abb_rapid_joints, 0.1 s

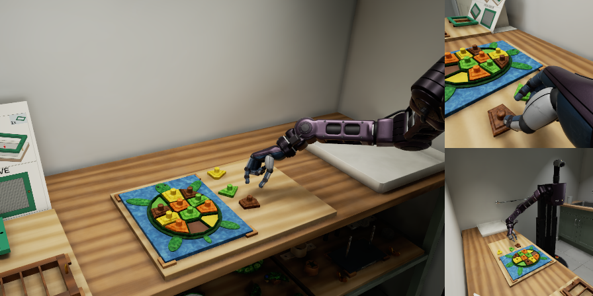R joints -44 36 49 87 91 -42 -1, 246 -537 76, 42 40 -81, 69 -72 0, 16, tips 13 20 105, 13 59 106, 6 36 63, -8 34 56, -18 33 50. Torso joints 768. Base. Camera 684 374 679, -31 -84 -45, -94 33 4
MoveAbsJ [-43.8,35.9,48.8,87.2,91.1,-41.6,-1.2], vmax, fine, tool0;
g_MoveTo 15.8;
Set_thumb [12.7,19.6,104.7];
Set_index [13.0,59.4,105.9];
Set_middle [5.6,36.5,62.5];
Set_ring [-8.3,34.1,55.5];
Set_little [-18.1,32.6,49.8];
Set_torso [768.2];
Set_base [0.0,0.0,0.0];

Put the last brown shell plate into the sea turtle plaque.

MoveAbsJ [-43.3,35.8,48.2,87.0,90.8,-41.3,-1.2], vmax, fine, tool0;
g_MoveTo 15.6;
Set_thumb [12.9,19.1,104.7];
Set_index [13.0,59.2,105.8];
Set_middle [5.5,36.6,61.9];
Set_ring [-8.3,34.2,55.5];
Set_little [-17.9,32.6,49.9];
Set_base [0.0,-0.1,0.0];
